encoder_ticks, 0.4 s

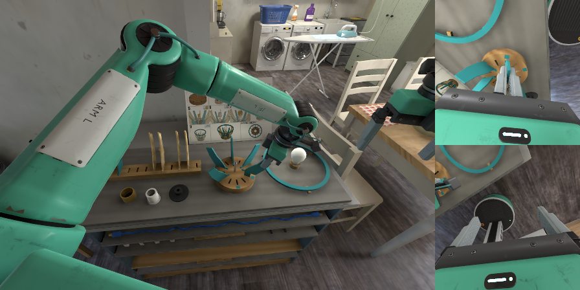R joints 122 56 -101 112 -68 98 -124, 499 -280 338, 0 0 -100, 0 -100 0, 110. L joints 111 -1 -120 84 -71 78 155, 575 -39 141, 5 26 -96, -98 18 0, 4. Torso joints 666. Base. Head 14 42. Camera 137 18 603, 72 18 -67, 24 -97 0
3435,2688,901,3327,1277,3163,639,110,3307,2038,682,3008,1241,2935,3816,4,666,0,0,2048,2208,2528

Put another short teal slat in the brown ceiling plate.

3435,2687,901,3327,1277,3163,639,110,3283,2032,666,3005,1222,2914,3825,0,666,0,0,2048,2208,2528
